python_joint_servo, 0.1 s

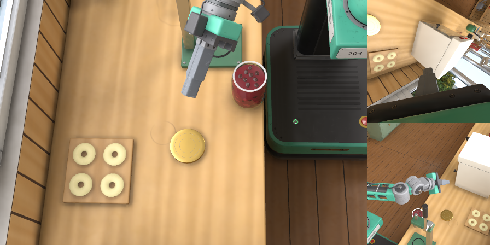R joints 73 -29 68 51 -48 32 -137, 435 -451 364, 77 -35 -53, 63 52 57, 0. Torso joints 469. Camera 795 -377 1197, -33 -9 -94, -4 100 -9
arm.servo_j([1.267, -0.506, 1.184, 0.883, -0.845, 0.564, -2.390])
arm.gripper.move(0.000)
torso.move(0.469)

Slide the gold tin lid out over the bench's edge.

arm.servo_j([1.173, -0.480, 1.192, 0.888, -0.667, 0.580, -2.290])
